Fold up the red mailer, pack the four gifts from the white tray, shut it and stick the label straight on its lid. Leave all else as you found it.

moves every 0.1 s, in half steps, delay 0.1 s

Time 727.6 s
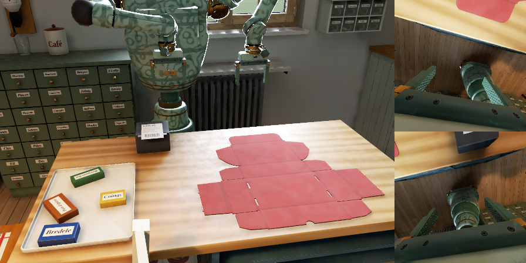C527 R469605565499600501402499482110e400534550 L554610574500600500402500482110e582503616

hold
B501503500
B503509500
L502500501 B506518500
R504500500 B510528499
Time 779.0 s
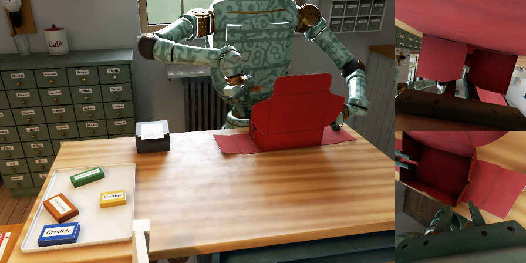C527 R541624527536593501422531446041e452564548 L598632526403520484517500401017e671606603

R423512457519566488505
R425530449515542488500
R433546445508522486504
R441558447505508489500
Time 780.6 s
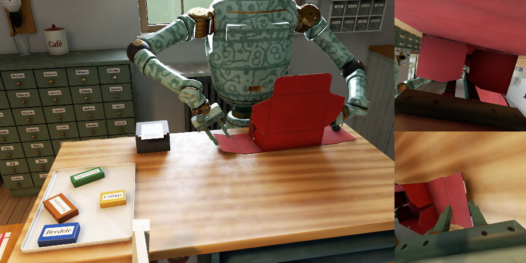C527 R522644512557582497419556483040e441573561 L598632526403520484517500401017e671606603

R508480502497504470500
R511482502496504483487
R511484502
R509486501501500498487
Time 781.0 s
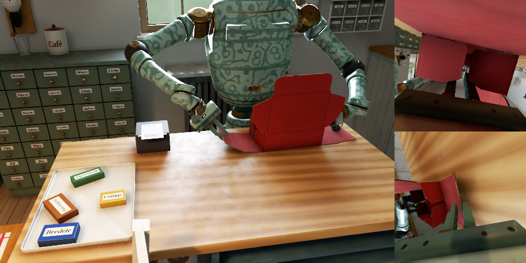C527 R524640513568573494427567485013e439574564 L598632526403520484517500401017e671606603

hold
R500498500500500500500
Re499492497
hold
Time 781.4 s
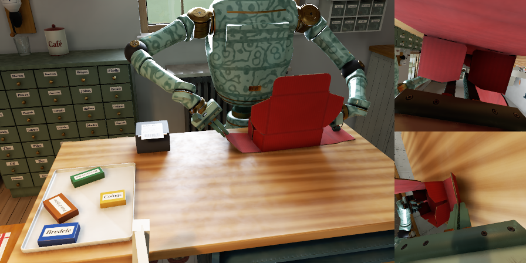C527 R524639513569572494428567485002e439573564 L598633526403520484517500401017e671606603

hold
hold
R510472504496500514500
R522444506491502530500
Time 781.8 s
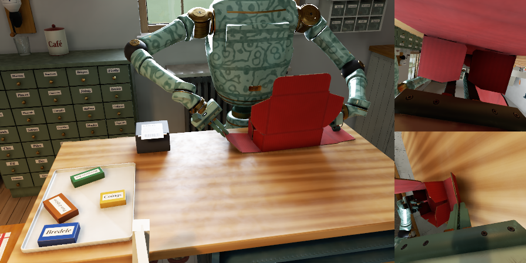C527 R525636513565575494425564485002e439571563 L598633526403520484517500401017e671606603

R541430509486502541500
R561430512482502548500
R576438514480502556500
R587450516480502563500
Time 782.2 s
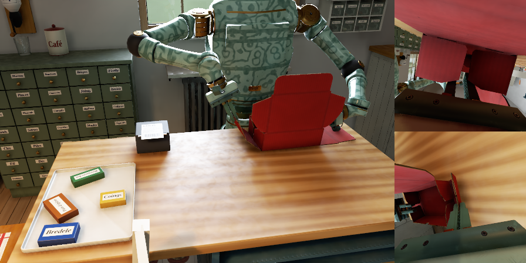C527 R536622516533593484407530481002e450561549 L598632526404520484517500401017e671606603

R596468517481500568500
R589484515482498564518
R556492511488498539500
hold
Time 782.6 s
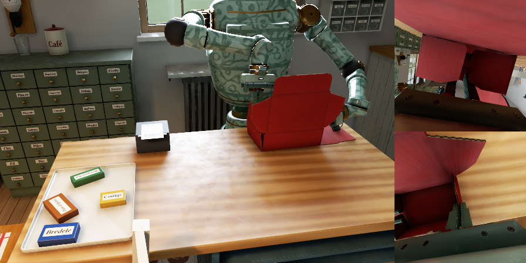C527 R553618518493596473403487480020e482549533 L598633526403520484517500401017e671606603

hold
R494498499501498494514
R476494493508498468500
R449490483514500438510
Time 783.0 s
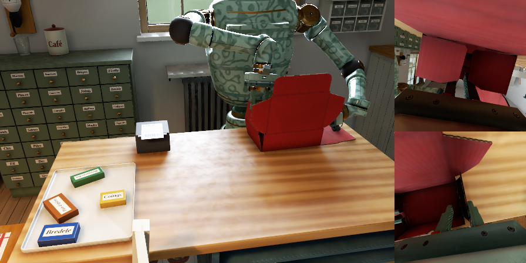C527 R552617519495596473403490479035e486548532 L598632527403520484517500401017e671606603

R412488474517500426500
R392490469517498426510
R385508469519496432500
R383534465519496439510
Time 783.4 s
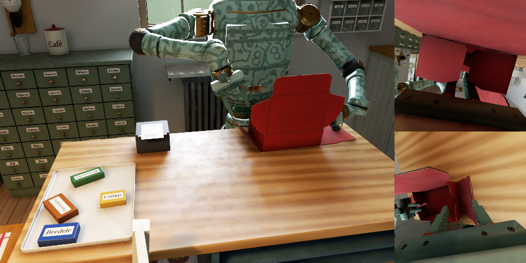C527 R533616513546588487412544481055e447561551 L598632526404520483517500401017e671606603

R402562465514498450500
R437582473509498463505
R503572488507496474500
R569544503506496483500
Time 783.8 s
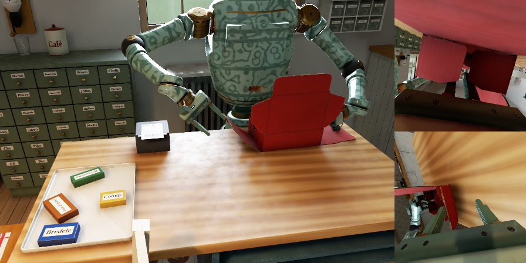C527 R517631507575566497435575486069e437572565 L598632527404521483517500401017e671606603

R598520513504498490500e535526465
R596510519502498492490e532516468
R589504520
R578504518500498500489
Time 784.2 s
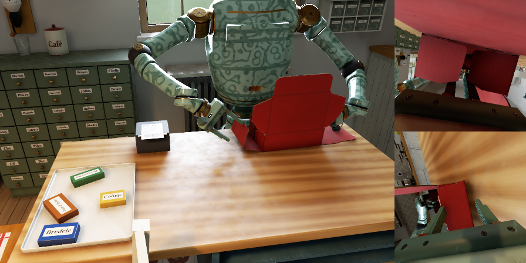C527 R535634509580560500440579488060e443576560 L598633527403520484517500401017e671606603

R568494516498500503500
R562486514498500508500
R555482513496500514500
R549482512495502520500
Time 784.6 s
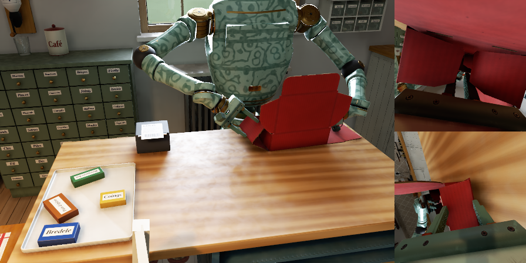C527 R548632512577563499437577487058e448576554 L598633526404521484517500401017e671606603

R540488511493504524500
R532500508489504529500
R525512506487502537500
R517520503485502543496
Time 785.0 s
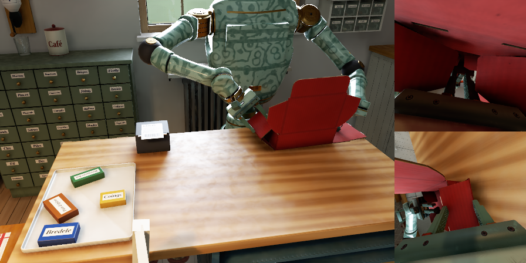C527 R556631514563577492423561484058e456568546 L598633527404521484517500401017e671606603

R509526501487504544500e565468460
R500536500487504544491
R492548498485502543500
R499502494500500500500
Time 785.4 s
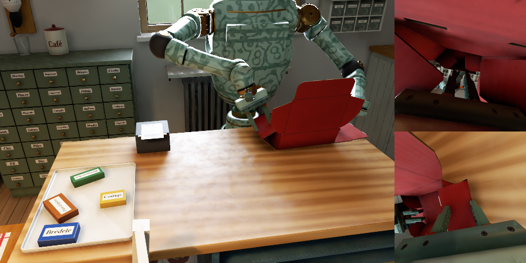C527 R558633515542589484410539481047e467561538 L598633527403520484517500401017e671606603

hold
hold
hold
hold
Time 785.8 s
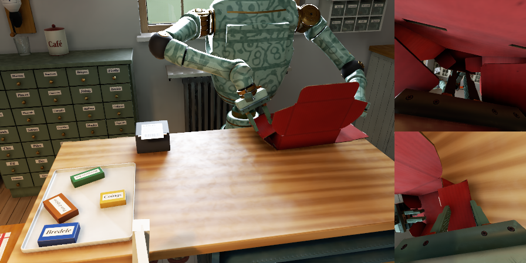C527 R558632514543589484410540481047e467561538 L598633527403520484517500401017e671606603

L526490504500494500500
L552482511499490497500
L559472515498492499500
L553466514500498500528e523484531
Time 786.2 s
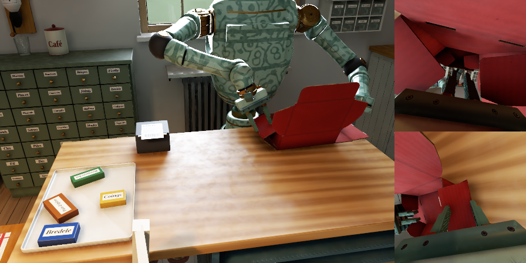C527 R558632514543589484410540481047e467561538 L606631528405521479522500402017e674604607

L537470513e514490523
L519478514500500500540
L506488513500500500534
L500498512502500501540
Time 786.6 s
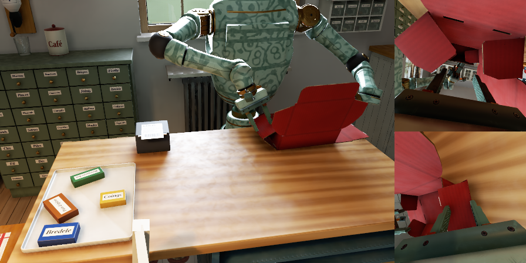C527 R558632514543589484410540481047e467561538 L612624532405522478522500402080e679600613

L498502508501500503530
L500504504
L499504502
hold
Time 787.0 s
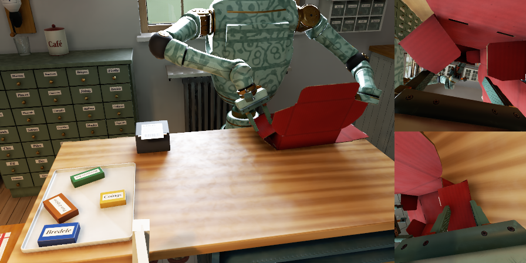C527 R558632514543589484410540481047e467561538 L612625533405521478522500402110e679600614

hold
hold
L503512499
L506522499500502500500
L504518500
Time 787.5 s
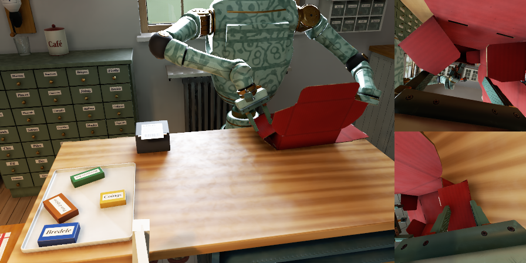C527 R558632514543589484410540481047e467561538 L612626533405521478522500402110e679601614

L503512499499500497487
L502514492
L502514485498500499478
L503514483
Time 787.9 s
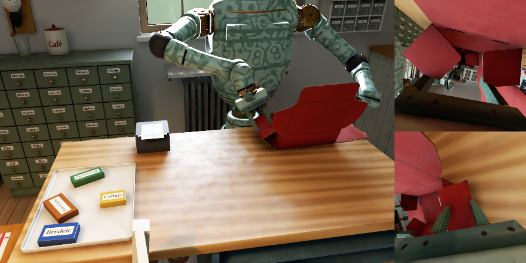C527 R558632514543589483410540481047e467561538 L613629531404521479522501402085e678602611

L502514485497500498480e485514491
L502516489498500499500
L499514497500500500486
L500518500
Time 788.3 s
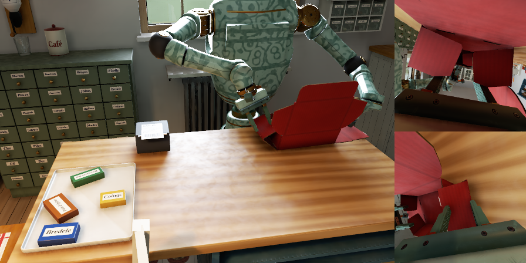C527 R558632514543589483410539481047e467561538 L614629529404521479521499402063e676603610

L500518500500500500493
L501518503
L499518502503500499500
hold
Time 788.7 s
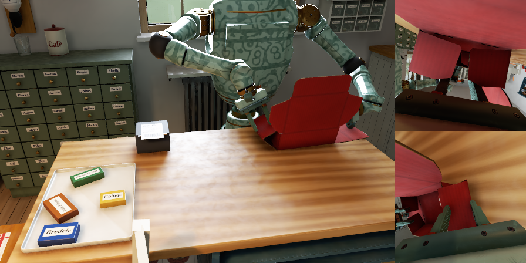C527 R558633514542589484410539481047e467561538 L614631529404521479521498402040e675604610

hold
R492504498502500501516 L499516502504500500493
R485510498505498496518 L499518502504500500485
R490514501511496474500
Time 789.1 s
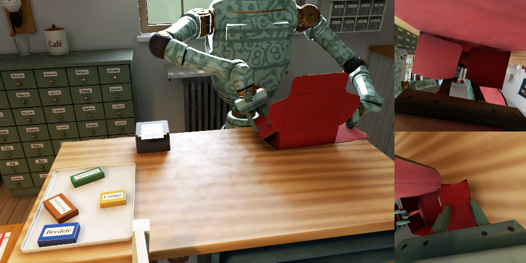C527 R557633514542589484410539481048e467561539 L614631529405521479522499402031e675604610

R501514503518494452497 L499512502
R507512500517494445500
R513508498515496448496
R520502498511498467500
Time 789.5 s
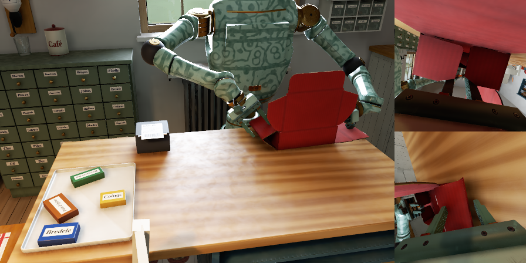C527 R557636515567574496426566484062e458571545 L614632529405521479522499402024e675604610

R525496501504500486500
R528488503499500497500
R529482506500500504500
R532482506497502512500
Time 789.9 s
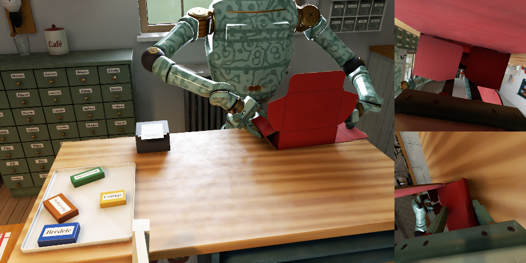C527 R562634516578563500437577487059e458576547 L614632529405521479522499402024e675604610

R532484506494502517500
R521490504494502513500
R507496500
hold
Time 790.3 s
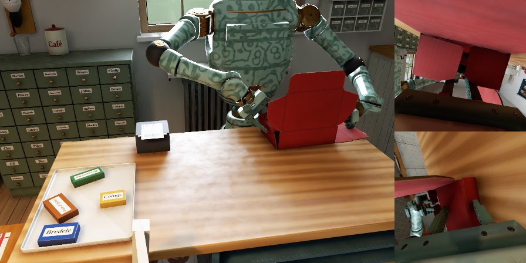C527 R567631517571570496430570485059e463570542 L614632529405521479522499402024e675604610

hold
hold
hold
R501502498
R502502497
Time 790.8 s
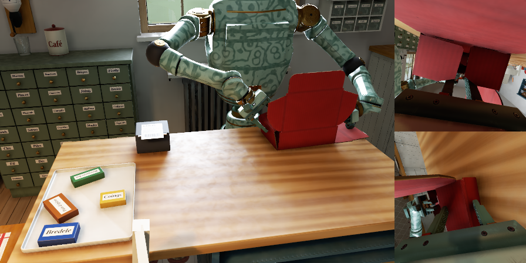C527 R567631517571570496430570485059e463569542 L614632529405521479522499402024e675604610

hold
hold
hold
R515502502497500512500e522478483 L501512498
R525502506493502524500e547462470 L502512497
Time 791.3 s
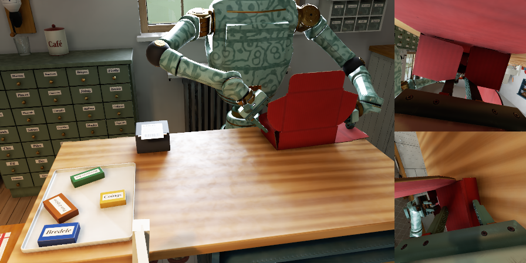C527 R568631517570571496429569485059e466568540 L614632529405521479522499402024e675604610

R523510505488504535500
R515520502485504543495 L501510498
R507526500487504544500
R506528499486502541493
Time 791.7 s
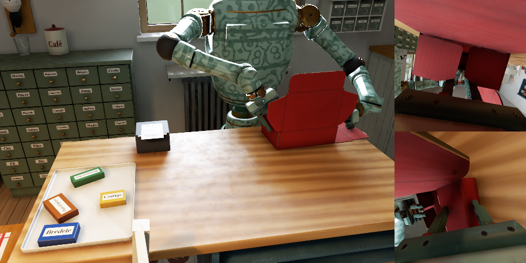C527 R571633518551585488415549481054e476561535 L614632529405521479522499402024e675604610

R501530498484502537500
R499528497482504533490
R494526491474504526486
R493522489465504518490 L500512500
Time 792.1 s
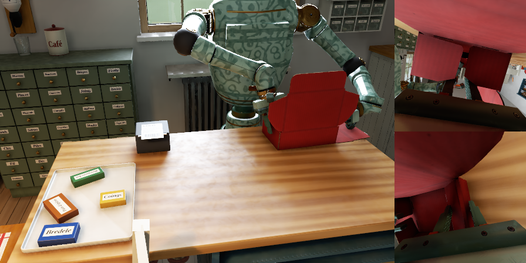C527 R571638517525594476404520479039e491557531 L614632528405521479522499402024e675604609

R491518488460504511490
R490512486462504505490
R488506485464502508491e528510501
R488502488467500512480e535506500
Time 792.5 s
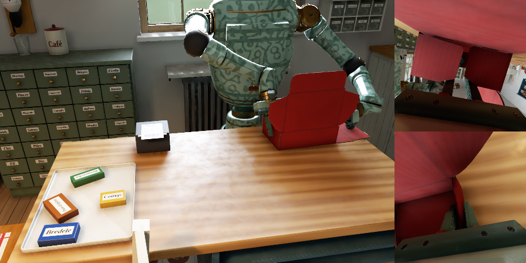C527 R569642515515585450402504479020e498559531 L614632528405521479522499402024e675604609

R489502491479500511500
hold
R496502495
hold
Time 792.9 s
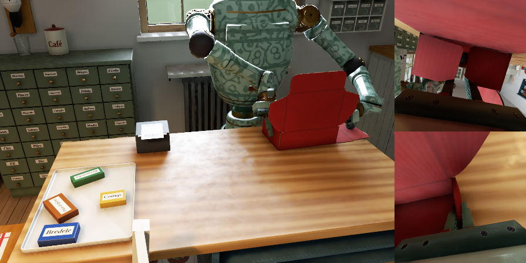C527 R568642514512577438403497477009e502559531 L614632528405521479522499402024e675604609

hold
hold
hold
hold
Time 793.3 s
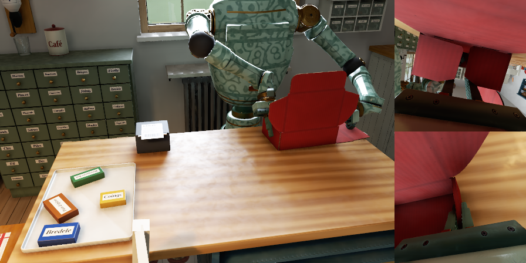C527 R568641514512577438403497478009e502560531 L614632528405521479522499402024e675604609

R498504496498504503508
R500508496
R502522497e507530504
R502536497500502504508e499548506
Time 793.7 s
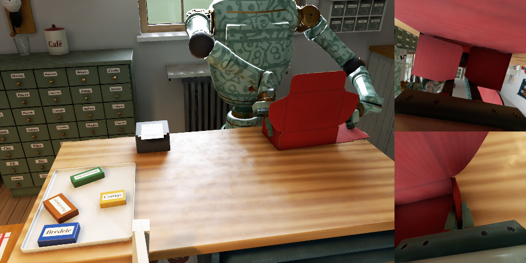C527 R568642514511577437402496478011e502562532 L614632528405521479522499402024e675604609

R499532497501502503508e500538504
R500524496496502502508
R500520496494500501508
hold
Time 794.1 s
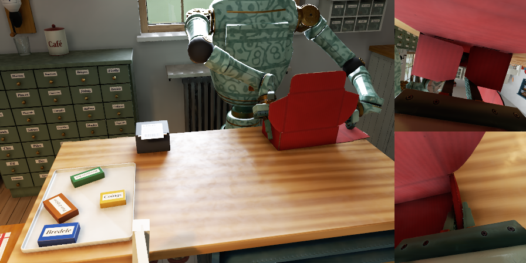C527 R568644514510578438402496479012e502565532 L614632528405521479522499402024e675604609

hold
R500522496
R500524496
hold
R500524496
hold
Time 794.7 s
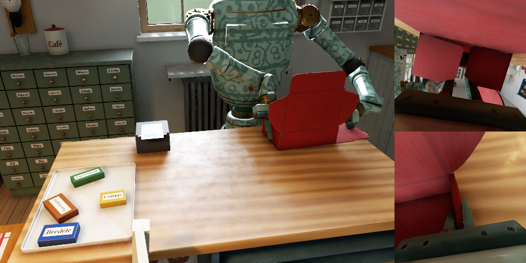C527 R568645514510578439402496479012e502565532 L614632528405521479522499402024e675605609

hold
R501524494493500500490
hold
R501524494493500500489
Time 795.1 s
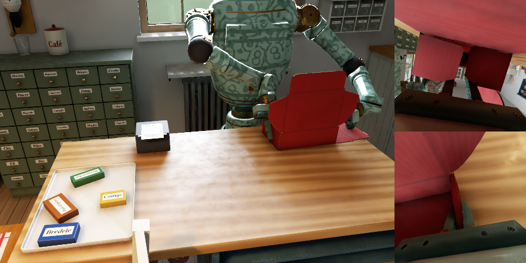C527 R568645514510578439402496479010e501565532 L614632528405521479522499402024e675605609

hold
hold
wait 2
R501526494492500505508
R501530494
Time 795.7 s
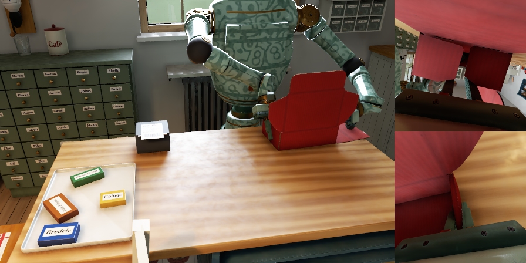C527 R568645514511579439402497479010e501565532 L614632528405521479522499402024e675605609

hold
R501530494492500502508
R502502497500500500500 L502502497500500500500
hold
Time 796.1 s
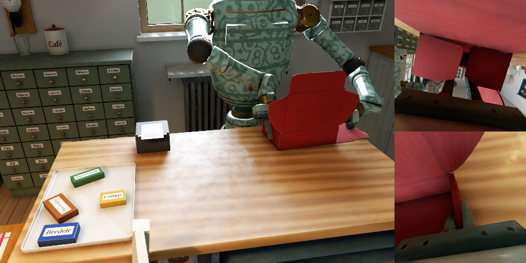C527 R568645514510580440402496478011e501565532 L614632528405521479521499402024e675605609

hold
hold
hold
R501494494492500502515
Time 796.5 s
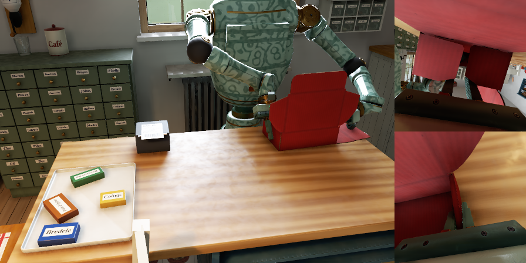C527 R568644514511579440402497478010e500565532 L614632528405521479522499402024e675604609

R503486488488500504500
R500500500500500500500 L500500500500500500500
hold
hold
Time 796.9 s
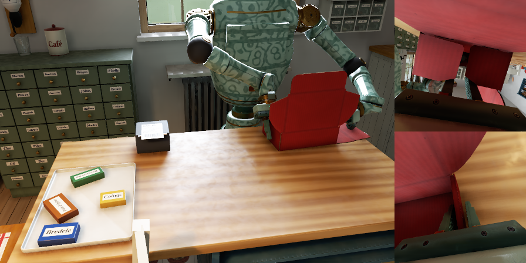C527 R568644513511579439403497478025e501564532 L614632528405521479522499402025e675604609

R500500500500500500489
hold
R499500502500500500503
R499502502497500501500 L500494500
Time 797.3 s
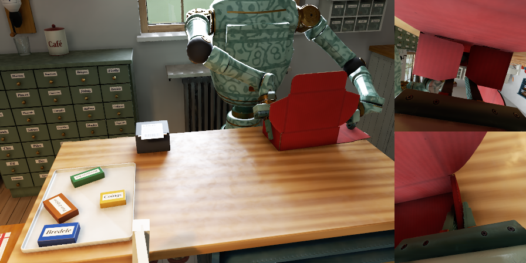C527 R568644513511579439403497478014e500564532 L614632528405521479522499402025e675604609

R500506500492502502500 L499482502500500500518
L516476505501500494500
R499506502497500501500 L541476509502502482507
L553480514485510472500
